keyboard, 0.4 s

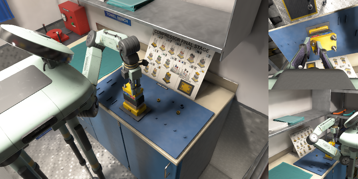R -60 702 715, 0 100 0, -53 0 85, 18. Base. Camera 912, -6 70 71, 100 9 0

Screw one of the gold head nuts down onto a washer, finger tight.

> e5 x9
